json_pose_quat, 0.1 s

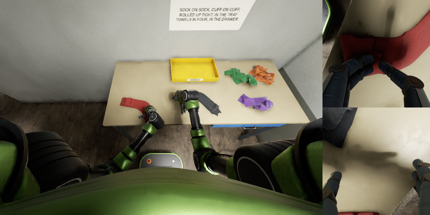R 523 -131 877, 0 0 -100, -86 -51 0, 126, tips 0 -75 145, 12 74 147, -12 74 147. L 458 90 855, 31 15 -94, 85 40 34, 9, tips 0 13 145, 12 -14 146, -12 -12 147. Base. Head 0 63. Camera 95 0 1674, 45 0 -89, 0 -100 0
{"right": {"position": [0.523, -0.131, 0.877], "rotation": [0.001, -0.870, 0.493, 0.000], "gripper": 0.126, "thumb": [0.000, -0.075, 0.145], "index": [0.012, 0.074, 0.147], "middle": [-0.012, 0.074, 0.147]}, "left": {"position": [0.458, 0.090, 0.855], "rotation": [0.093, 0.528, 0.831, 0.148], "gripper": 0.009, "thumb": [0.000, 0.013, 0.145], "index": [0.012, -0.014, 0.146], "middle": [-0.012, -0.012, 0.147]}, "base": [0.000, 0.000, 0.000], "head": [0.000, 1.100]}

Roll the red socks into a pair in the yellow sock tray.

{"right": {"thumb": [0.000, -0.075, 0.146], "middle": [-0.012, 0.074, 0.146]}, "left": {"position": [0.455, 0.088, 0.855], "rotation": [0.136, 0.519, 0.816, 0.213], "gripper": 0.001, "thumb": [0.000, 0.008, 0.145], "index": [0.012, -0.010, 0.146], "middle": [-0.012, -0.007, 0.147]}, "head": [0.001, 1.099]}
